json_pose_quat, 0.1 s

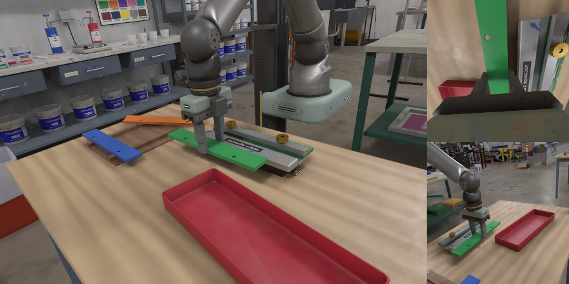R 101 -585 63, 0 0 -100, 0 100 0, 45. Base. Camera 512 -961 341, -66 61 -44, 71 70 -9
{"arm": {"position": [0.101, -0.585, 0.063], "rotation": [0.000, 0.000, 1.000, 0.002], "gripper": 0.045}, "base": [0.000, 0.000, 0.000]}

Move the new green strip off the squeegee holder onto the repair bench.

{"arm": {"position": [0.100, -0.588, 0.030], "rotation": [0.000, 0.000, 1.000, 0.000], "gripper": 0.035}}
